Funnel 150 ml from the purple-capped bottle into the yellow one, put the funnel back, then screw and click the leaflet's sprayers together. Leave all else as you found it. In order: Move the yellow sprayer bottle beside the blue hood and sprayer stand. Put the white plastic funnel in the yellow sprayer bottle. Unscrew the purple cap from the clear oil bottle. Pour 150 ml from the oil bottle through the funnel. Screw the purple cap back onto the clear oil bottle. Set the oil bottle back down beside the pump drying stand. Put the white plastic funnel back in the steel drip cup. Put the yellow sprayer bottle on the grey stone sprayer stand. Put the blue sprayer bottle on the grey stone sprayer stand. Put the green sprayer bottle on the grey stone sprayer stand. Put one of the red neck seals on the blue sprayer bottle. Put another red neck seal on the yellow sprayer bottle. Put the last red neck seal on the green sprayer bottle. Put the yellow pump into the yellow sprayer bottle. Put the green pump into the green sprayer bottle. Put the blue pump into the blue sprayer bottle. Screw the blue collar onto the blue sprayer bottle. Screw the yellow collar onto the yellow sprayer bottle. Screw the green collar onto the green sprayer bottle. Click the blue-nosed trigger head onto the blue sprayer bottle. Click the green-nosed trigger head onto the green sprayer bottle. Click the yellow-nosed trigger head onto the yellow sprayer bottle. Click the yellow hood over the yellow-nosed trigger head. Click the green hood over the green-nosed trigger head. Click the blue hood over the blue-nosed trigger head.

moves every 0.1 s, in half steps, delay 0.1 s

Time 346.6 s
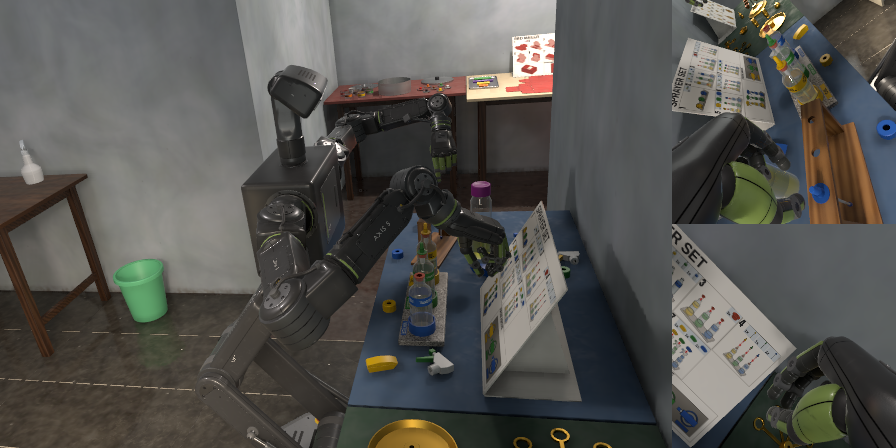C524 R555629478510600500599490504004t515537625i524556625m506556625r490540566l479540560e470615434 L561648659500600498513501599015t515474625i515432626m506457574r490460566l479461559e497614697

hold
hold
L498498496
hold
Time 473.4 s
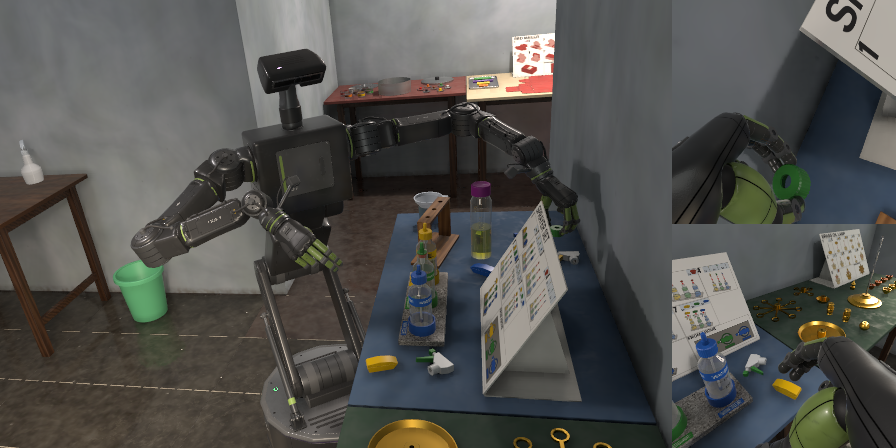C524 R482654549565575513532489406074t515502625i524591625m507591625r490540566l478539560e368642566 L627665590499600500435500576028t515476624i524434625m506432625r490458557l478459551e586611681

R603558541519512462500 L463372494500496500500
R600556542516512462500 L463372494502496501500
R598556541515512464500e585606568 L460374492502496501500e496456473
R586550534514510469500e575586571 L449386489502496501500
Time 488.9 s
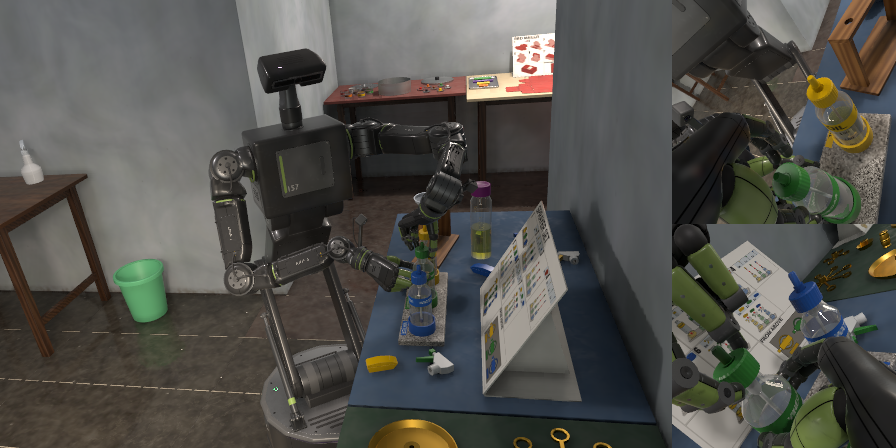C524 R535678567593533514515500401047t515514624i524576626m506575625r490543556l478542551e413683590 L536660566499600501554501416051t515486624i524420625m507419625r490459560l478460554e562607613

L497500501498464499500l501500504
L499500502500436500500t500499500r500499503
L501500503500410500500r500500502e549498556
L499498502500396500500r500500501l500501501
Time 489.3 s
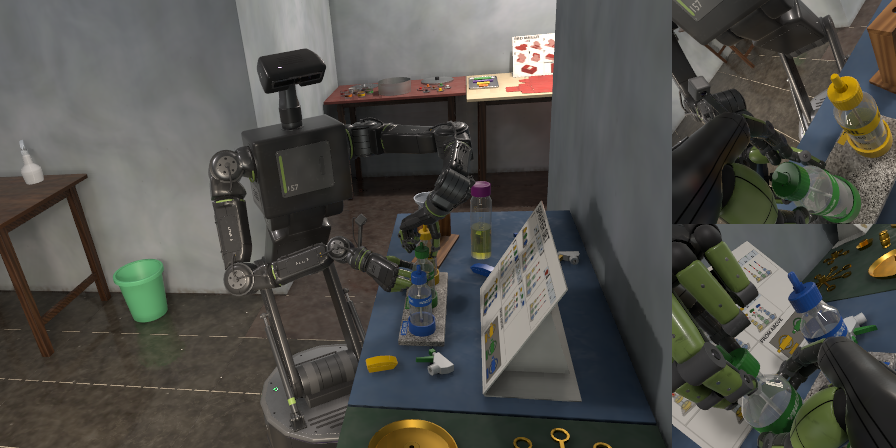C524 R535678566593533514515500401047t515514624i524576626m506575625r490543556l478542551e413683590 L536661566500600501579501439051t515486624i524421625m506420625r490460565l479460559e566608618

L499496502500388500500e559494587
L499496502497386501500
L499496502497388501500e545480594
L496496502497394501500
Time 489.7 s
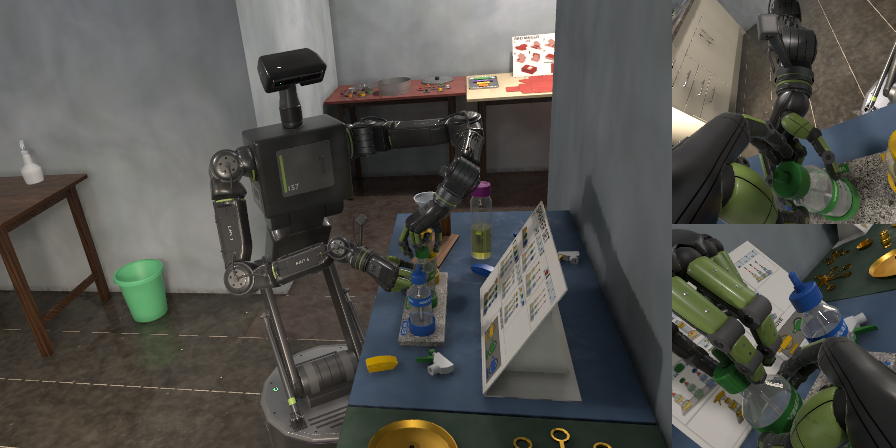C524 R535678567593533514515500401047t515514624i524576626m506576625r490543556l478542551e412683590 L536661566500600501599500517050t515486624i524421625m506420625r490460566l478461560e578606635

L496494502497406501500e517464563
L497496501497414501500
L497496501497424501500e498452530
L496496502499432502500
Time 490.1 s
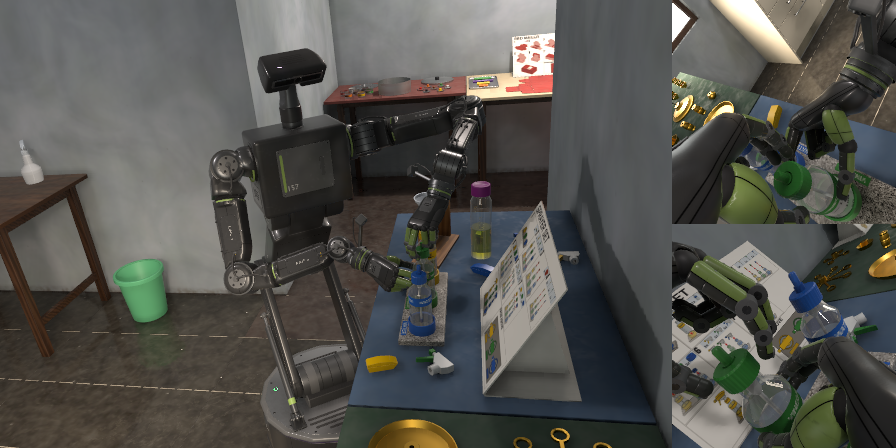C524 R535678567593533514515500401047t515514624i524576626m506576625r490543556l478542551e412683590 L536661566500600501565499576050t515486624i524421625m506420625r490460566l478461560e582599649

L496496502500438500500
L496498502500438500500e494486498
L494498501500434500500e501516491
L497498501500430500500e504532483
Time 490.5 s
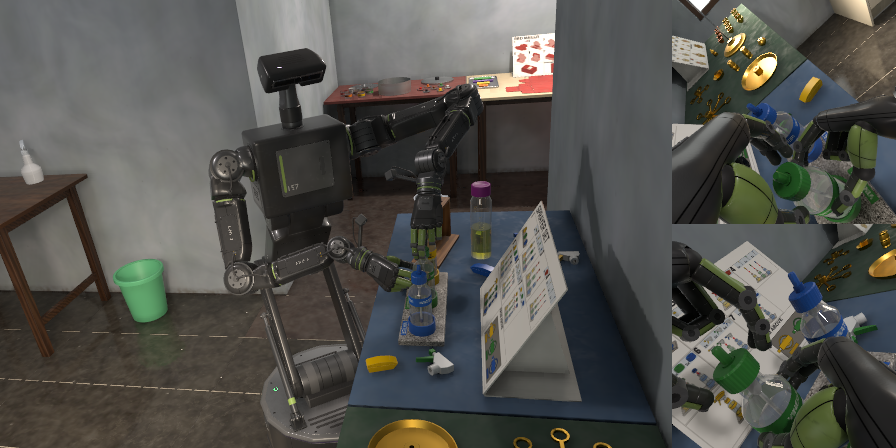C524 R535678567593533514515500401047t515514624i524576626m506576625r490543556l478542551e412683590 L536661566500600501523499597050t515486624i524421625m506420625r490460566l478461560e581591651

L498496499500424500500e500534468
L496496499500408500500
Rt501523496 L494498498498394499500
L494498498498388499500
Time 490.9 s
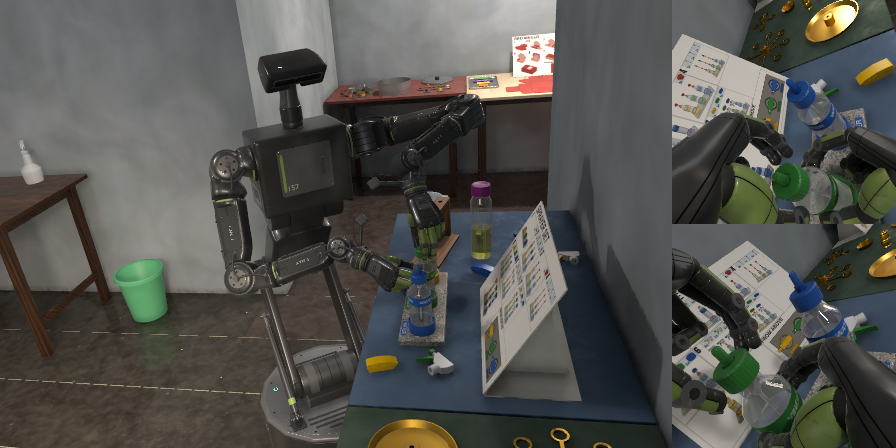C524 R535678567593533514515500401047t515514624i524576626m506576625r490543556l478542551e413683590 L536661566499600501461499592050t515486624i524421625m506420625r490460566l478461560e580596644

L496498499500386500500e441480406
L499498502501386498500e433478410
L499498502501388498500
L496500502503388499500e431482431
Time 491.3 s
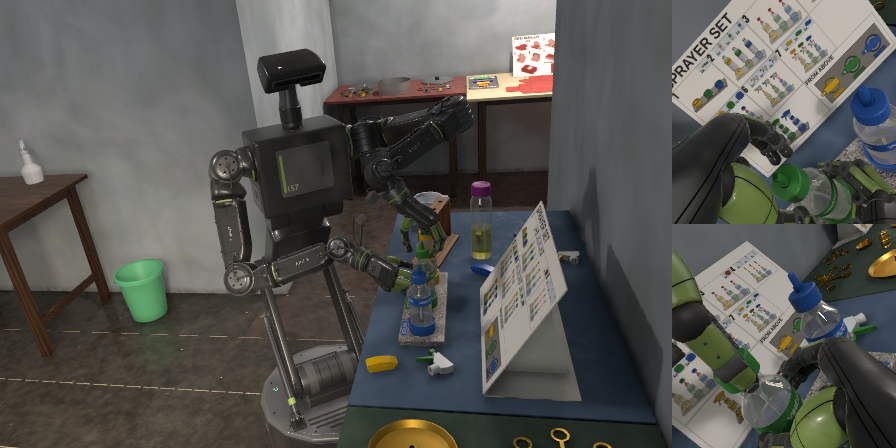C524 R535678566593533514515500401047t515514624i524576626m506575625r490543556l478542551e413683590 L536661566500600499406500533050t515486624i524421625m506420625r490460566l478461560e568593625

L496500502503392499500e424466441
L497496501501414498500e437462461
L499496502500438500500
L499496502500468500500e484496489
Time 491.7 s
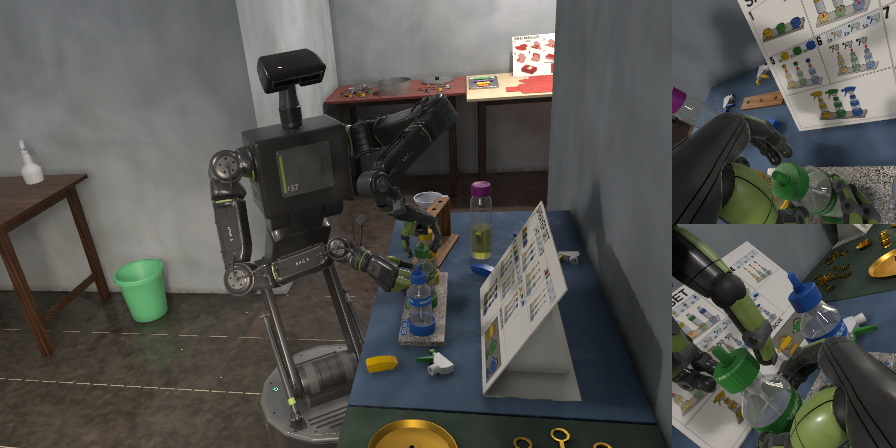C524 R535678566593533514515500401047t515514624i524576626m506575625r490543556l478542551e413683590 L535661566500600500407500463050t515486624i524421625m506420625r490460566l478461560e555588613

hold
hold
L499498502500500500500
Lt500493500i500507500m500507500
L499498504t500488500i500512500m500512500
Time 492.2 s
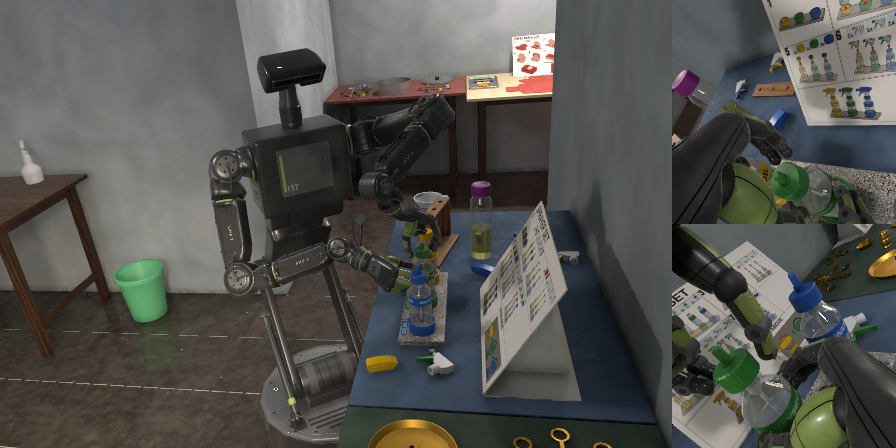C524 R535678567593533514515500401047t515514624i524576626m506576625r490543556l478542551e413683590 L535661566500600501411500455050t515486624i524421625m506420625r490460566l478461560e552587612

Lt500488500i500512500m500512500
Lt500500501i499500500m500501500
Lt501491498i499503499m500503498r500500499l500499499
Lt502477493i499510497m499509496r500500497l501500497
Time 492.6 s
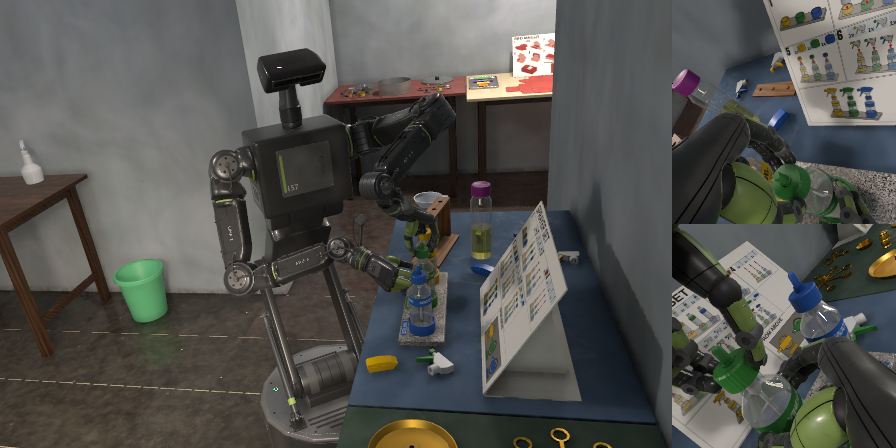C524 R535678566593533514515500401047t515514624i524576626m506576625r490543556l478542551e413683590 L536661566500600501411500455032t515477625i524431625m506430626r490460566l478461560e553587612

Lt503467487i499516495m499516494l501499497
Lt503470488i498516495r500500497
Lt503469488i498518495m500517494r500500497l501500498
Ll500500498
